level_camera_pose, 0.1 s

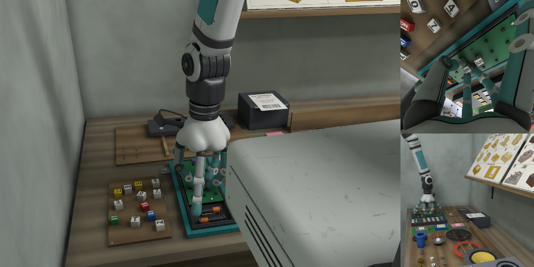R 4 434 631, -3 100 0, 98 3 22, 20, tips 0 -18 147, 109 -36 132, 10 15 146, -11 15 147, -107 -35 134. Base. Camera 1289, 0 46 89, 100 0 0
R501609408497600500598503522020t500500500i500500500m500500500r500500500l500500500 B500500500

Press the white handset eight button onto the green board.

R501608408497600500598503522021i503499497m500500501l496499497
